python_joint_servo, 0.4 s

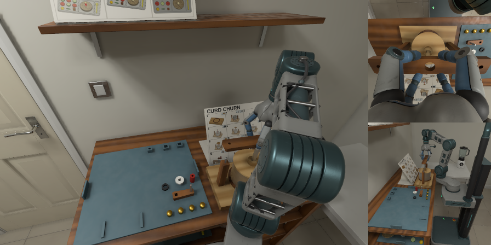R joints 36 -2 -20 103 2 97 -80, 375 -227 303, 0 0 -100, 73 69 1, 62, tips 0 -40 156, 40 0 157, 0 41 157, -41 0 157. Torso joints 583. Base. Head -13 38. Camera 24 143 708, 77 -18 -62, -23 -97 0
arm.servo_j([0.635, -0.029, -0.354, 1.800, 0.042, 1.696, -1.404])
arm.gripper.move(0.062)
arm.move_thumb(0.000, -0.040, 0.156)
arm.move_index(0.040, 0.000, 0.157)
arm.move_middle(0.000, 0.041, 0.157)
arm.move_ring(-0.041, 0.000, 0.157)
torso.move(0.583)
base.move(0.000, 0.000, 0.000)
head.move(-0.229, 0.664)

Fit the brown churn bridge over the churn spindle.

arm.servo_j([0.637, -0.020, -0.334, 1.839, 0.015, 1.632, -1.388])
arm.gripper.move(0.047)
arm.move_thumb(0.000, -0.028, 0.152)
arm.move_index(0.018, 0.000, 0.149)
arm.move_middle(0.000, 0.017, 0.149)
arm.move_ring(-0.018, 0.000, 0.149)
head.move(-0.226, 0.663)
